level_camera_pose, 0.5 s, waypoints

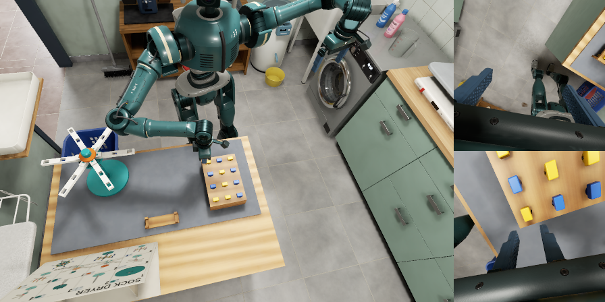R -30 938 490, -1 100 0, 11 0 -99, 34. L 426 608 735, 0 100 0, -87 0 -49, 110. Base. Camera 1070, 6 87 49, 100 -7 0
R492734372499600500511500401034 L607652434500600500413500451110 B500500500

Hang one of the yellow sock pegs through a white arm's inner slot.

R496737373500600500522500402034 L606652434
